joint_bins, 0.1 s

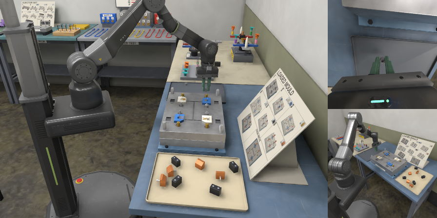R joints -7 59 64 0 56 111, 683 16 61, 0 0 -100, -97 23 0, 14. Torso joints 505. Base. Camera 104 -1207 687, 23 84 -49, 96 -28 -2

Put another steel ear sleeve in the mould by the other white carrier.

132 119 139 128 126 124 0 128 128 128 128
